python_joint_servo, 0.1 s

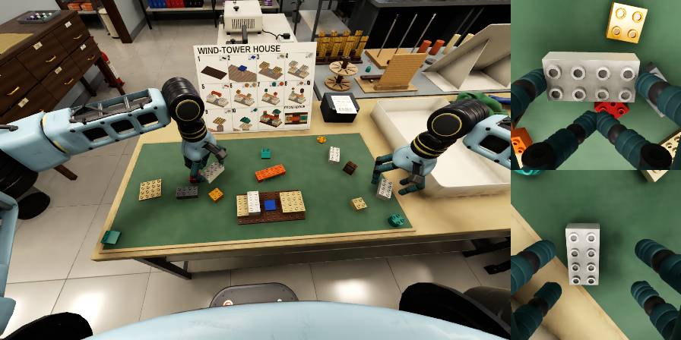R joints 103 89 -110 113 88 -83 -33, 393 -413 72, 0 1 -100, 54 84 1, 56, tips 18 -36 131, 19 36 131, -19 36 131, -19 -36 131. L joints 87 37 -89 102 86 -89 25, 463 112 94, 2 1 -100, -76 65 -1, 56, tips 18 33 130, 19 -40 131, -19 -4 131, -19 5 131. Torso joints 643. Base. Head -4 54. Camera 126 -7 534, 58 -4 -81, -7 -100 0
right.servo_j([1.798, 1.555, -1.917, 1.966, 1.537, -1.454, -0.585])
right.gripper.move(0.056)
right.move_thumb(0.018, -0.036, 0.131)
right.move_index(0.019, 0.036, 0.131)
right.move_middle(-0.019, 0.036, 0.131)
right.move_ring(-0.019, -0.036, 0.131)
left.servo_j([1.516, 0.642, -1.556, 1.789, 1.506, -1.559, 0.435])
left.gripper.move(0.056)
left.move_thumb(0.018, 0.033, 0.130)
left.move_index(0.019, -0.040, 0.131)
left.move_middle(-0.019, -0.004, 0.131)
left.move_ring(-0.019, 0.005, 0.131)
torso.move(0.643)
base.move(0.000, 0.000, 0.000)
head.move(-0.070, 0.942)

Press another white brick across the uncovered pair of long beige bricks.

right.servo_j([1.771, 1.561, -1.942, 1.921, 1.515, -1.408, -0.606])
right.move_thumb(0.018, -0.037, 0.130)
right.move_middle(-0.019, 0.037, 0.131)
left.servo_j([1.505, 0.578, -1.557, 1.960, 1.497, -1.571, 1.081])
left.gripper.move(0.041)
left.move_thumb(0.018, 0.000, 0.118)
left.move_index(0.019, 0.014, 0.108)
left.move_middle(-0.019, 0.039, 0.090)
left.move_ring(-0.019, -0.038, 0.091)
